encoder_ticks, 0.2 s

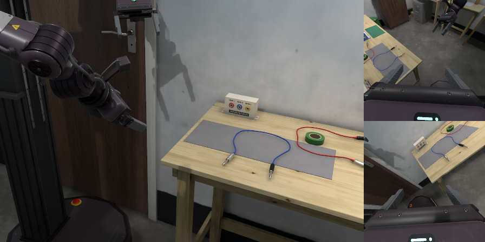R joints -1 65 -25 96 -50 22 -132, 399 -236 1008, 19 77 -62, 77 -50 -39, 110. L joints -40 25 13 143 -65 -23 -152, 299 99 1117, 41 -66 -63, -87 -49 -4, 110. Torso joints 945. Base. Camera 722 -953 1379, -22 86 -46, 96 27 3
2033,2788,1763,3145,1482,2297,551,110,1595,2332,2195,3677,1308,1788,313,110,945,0,0,2048

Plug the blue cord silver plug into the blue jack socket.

2030,2790,1764,3148,1484,2297,552,110,1592,2332,2197,3678,1308,1789,312,110,945,41,-38,1995
